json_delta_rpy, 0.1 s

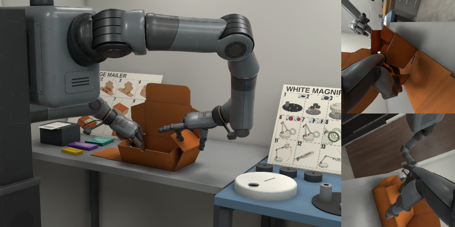R 489 -148 103, 22 56 -80, -60 72 34, 92, tips 17 -6 124, 33 143 96, 6 64 126, -13 40 67. L 528 107 35, 63 1 -78, -4 100 -2, 0, tips 17 -38 107, 24 -52 109, 6 -45 63, -14 -43 57. Base. Camera -765 -1060 494, 77 60 -19, 62 -79 1

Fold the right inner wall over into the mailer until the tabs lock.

{"right": {"position": {"x": -1.5, "y": 8.4, "z": -1.8}, "rotation": {"roll": 2.3, "pitch": -4.4, "yaw": -0.8}, "grip": 0.97}, "left": {"position": {"x": 0.2, "y": 0.2, "z": -0.3}}}
